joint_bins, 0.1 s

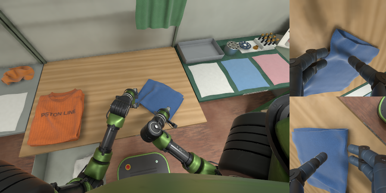R joints -46 -24 131 -66 -97 -106, 349 -174 882, 31 -30 -90, -65 62 -43, 37, tips 0 -28 146, 12 26 147, -12 27 147. L joints -30 -7 118 -6 -47 -161, 492 -28 882, 31 -30 -90, 89 -24 38, 37, tips 0 28 146, 12 -26 147, -12 -27 147. Torso joints 608. Base. Head -10 60. Camera 97 -12 1597, 49 -9 -87, -17 -99 0

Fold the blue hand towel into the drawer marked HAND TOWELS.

134 129 133 136 129 119 75 128 128 128 128 128 128 128 128 128 127 133 129 126 116 128 75 128 128 128 128 128 128 128 128 128 128 128 128 128 128 128
